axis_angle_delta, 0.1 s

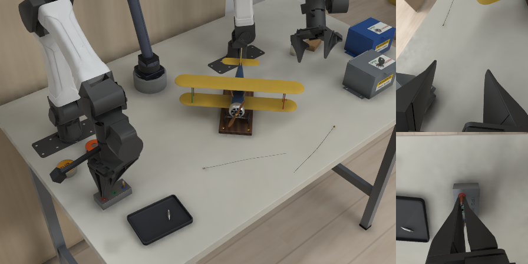R 325 -349 838, 1 1 -100, -98 -19 -1, 6. L 307 360 909, 58 -45 -68, -81 -41 -42, 75. Camera 1027 -638 1665, -58 47 -66, 63 78 0

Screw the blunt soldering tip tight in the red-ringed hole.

right position: 0.1 0.0 0.0; rotation: 0.00 0.02 -1.00 19.5; gripper: 0.0
left position: 0.0 0.0 0.0
